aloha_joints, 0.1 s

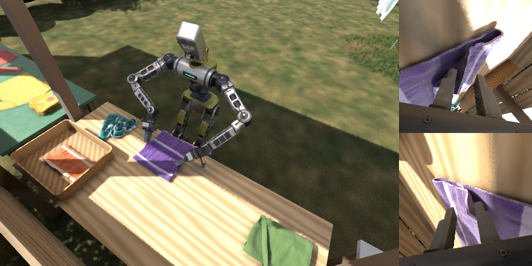R joints 69 31 -95 100 24 -55 -5, 546 -44 857, 69 25 -68, -70 -1 -72, 28. L joints 71 59 -99 86 131 -15 -117, 567 241 854, 60 -56 -57, 70 2 72, 27. Torso joints 405. Base. Camera 1099 672 1936, -57 -32 -75, -55 84 6
[1.240, 1.038, -1.728, 1.508, 2.280, -0.258, -2.042, 0.25, 1.209, 0.540, -1.655, 1.748, 0.415, -0.953, -0.092, 0.25, 0.405, 0.000, 0.000, 0.000]

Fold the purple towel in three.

[1.318, 1.135, -1.820, 1.645, 2.199, -0.185, -1.963, 0.28, 1.229, 0.590, -1.675, 1.875, 0.369, -1.009, -0.039, 0.28, 0.404, 0.000, 0.000, 0.000]
